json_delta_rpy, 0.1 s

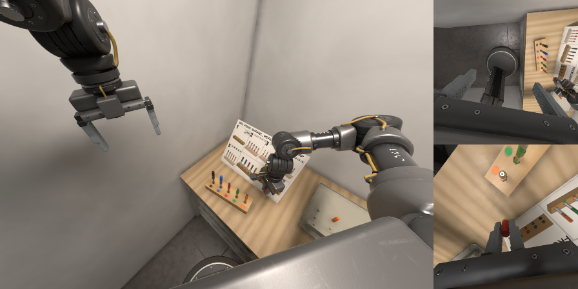R 380 -323 144, 0 0 -100, 100 8 0, 14. L 431 119 543, -8 -2 -100, 25 -97 0, 110. Base. Camera 128 -20 786, 67 -17 -72, -24 -97 0

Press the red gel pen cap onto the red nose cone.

{"right": {"position": {"x": 11.5, "y": 20.2, "z": 4.8}, "grip": 0.00}}
